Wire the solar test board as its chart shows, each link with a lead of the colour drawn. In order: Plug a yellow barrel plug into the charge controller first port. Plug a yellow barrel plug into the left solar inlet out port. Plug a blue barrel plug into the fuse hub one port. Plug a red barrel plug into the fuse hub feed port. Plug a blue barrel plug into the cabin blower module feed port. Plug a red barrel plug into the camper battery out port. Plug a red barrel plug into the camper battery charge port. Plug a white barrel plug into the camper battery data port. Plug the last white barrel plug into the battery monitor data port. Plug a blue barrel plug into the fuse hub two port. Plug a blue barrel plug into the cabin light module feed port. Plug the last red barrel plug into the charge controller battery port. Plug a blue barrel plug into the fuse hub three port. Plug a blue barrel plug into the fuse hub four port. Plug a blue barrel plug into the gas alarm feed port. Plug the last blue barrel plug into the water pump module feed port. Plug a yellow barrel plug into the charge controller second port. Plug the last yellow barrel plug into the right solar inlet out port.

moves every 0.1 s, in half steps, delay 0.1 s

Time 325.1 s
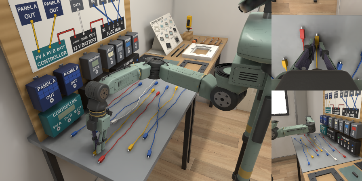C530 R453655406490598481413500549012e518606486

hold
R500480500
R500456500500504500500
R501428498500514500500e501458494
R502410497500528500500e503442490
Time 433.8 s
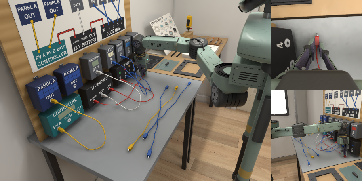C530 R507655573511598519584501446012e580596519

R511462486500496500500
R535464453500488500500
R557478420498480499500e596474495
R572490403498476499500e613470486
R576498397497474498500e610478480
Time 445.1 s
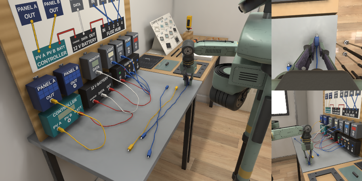C530 R574655534511598519584501445012e652598493

hold
hold
hold
R500478500500498500500
R498456496500490500500
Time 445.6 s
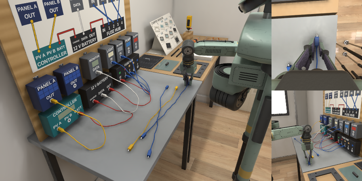C530 R574655534512598518584500446012e652598493

R483452485500472500500
R469464474501454498500e495486501
R459480471501446498500e491494507
R453494474500442500500e487508513
R440498492500438500500e477514526
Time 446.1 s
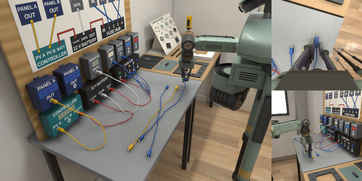C530 R567646528505597522598500479012e651595493

R429496513500440500500e464510537
R412492541502440501500
R402490562502440501500
R395490574502440501500e419510556
R394490576503440502500e416508550
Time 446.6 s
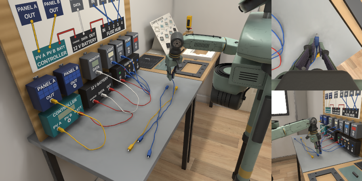C530 R544644537492597521594500535012e639598504

R395488577503440502500e412508545
R395490577503442502500e405510541
R397496574503450502500e404512535
R403502568503458502500e406512528
R416506559503468502500e410510521
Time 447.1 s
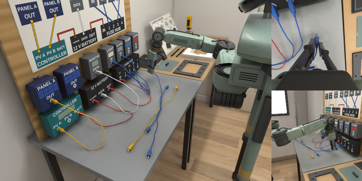C530 R516642557481597514564501577012e613600517

R427510552503478502500e419510514
R445510541503486502500e439506508
R465506528503492502500
R483502513502496501500
hold
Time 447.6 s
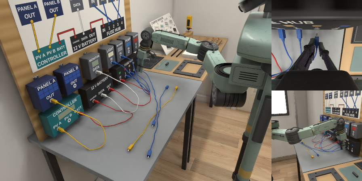C530 R500644568478597512550500587012e593602520

hold
R502500501
hold
hold
R493500503
R487502506
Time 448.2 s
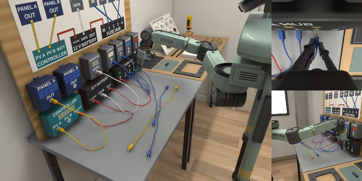C530 R500644568478597512550500587012e593603520

R484502507
R486500508
R486500508
R485500510
R485502510
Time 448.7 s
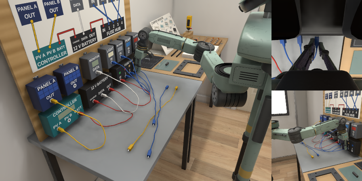C530 R497644570479597512549500587012e588603520

R485502510
R488502509
R491502507
R498502503
R503502499
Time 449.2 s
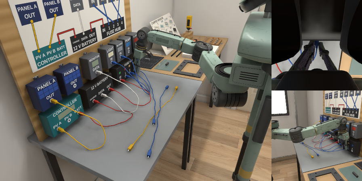C530 R496644571479597511549500587012e585603520

R504500498
R504500498
hold
hold
R500500500500500500500
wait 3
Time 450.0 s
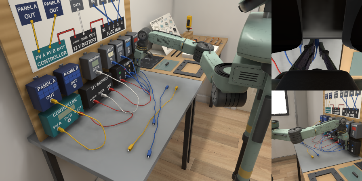C530 R496644571478597513549500587012e587603520

R501500498500500500512
hold
hold
hold
R505496499
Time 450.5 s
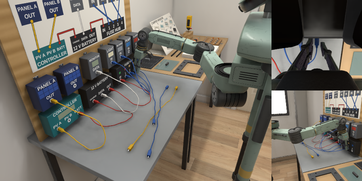C530 R496644570478597513549500587024e588603520

R521486489500502500500
R537472481500504500500
R549460473498506499500
R554442469498512499500e552470492
R556416466498526499500e551446484
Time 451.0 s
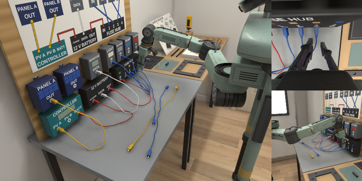C530 R504637566478597513553500585024e595601520

R558394462498538499500
R555386463498544499500
R553384462498548499500e525426473
R557386452497552498500e527422467
R563400435497554498500e534428462
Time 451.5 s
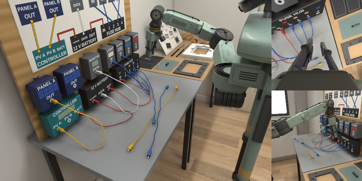C530 R519609556485597520580500559024e607585514

R567432412498556499500e545458469
R564474398498556499500e550490479
R559514395497558498500
R546556416497556498500
R526596446496556500500
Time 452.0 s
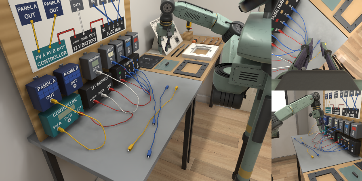C530 R536600531497597524599500511024e619576507

R509624473496554500500e515526507
R501638487496552500500e503528511
R500632493497546501500e498534515
R499616495497536501500e494536517
R498598496499528502500e493534515
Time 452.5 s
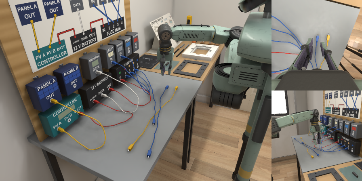C530 R538630525507597522595500468024e623583508

R499568497499516502500e497526510
R500538500
R500516500
hold
hold
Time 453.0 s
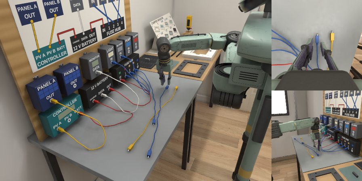C530 R538647525510598519590500456024e622589511

hold
hold
R502512501500502500500
R502526501
R502532501500502500500
R500530500
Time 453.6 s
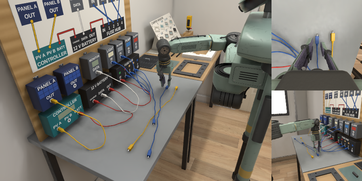C530 R538650525510598519589500455024e623590511

R500526500
R500518500
R500510500
hold
hold
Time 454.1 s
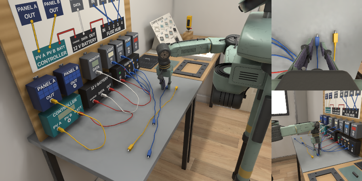C530 R538655525510598519589500454024e623593512

R500502500500500500476
hold
hold
hold
hold
hold
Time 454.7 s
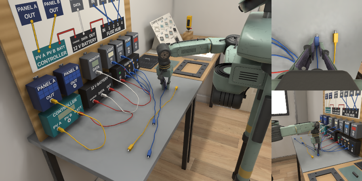C530 R538655525509598519589500454012e623593512

hold
hold
R505480499500496500500
R515462495500490500500e518478485
R549464485501474498500
